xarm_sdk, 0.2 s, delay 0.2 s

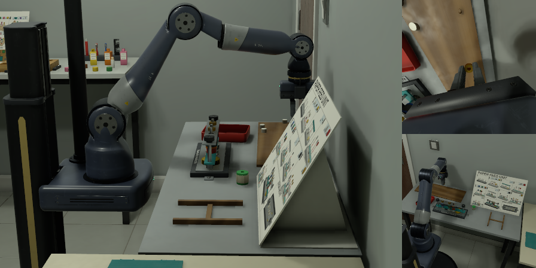R 621 58 74, 0 0 -100, 100 0 0, 20. Base. Camera 464 -1880 570, -7 96 -27, 100 6 -2
arm.set_servo_cartesian([620.7, 58.3, 74.1, 179.8, 0.0, 89.9])
arm.set_gripper_position(152)
base.move(0.0, 0.0, 0.0)

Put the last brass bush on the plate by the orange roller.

arm.set_servo_cartesian([531.9, -8.4, 114.5, 180.0, 0.0, 89.9])
arm.set_gripper_position(0)
base.move(0.1, -0.1, 0.0)
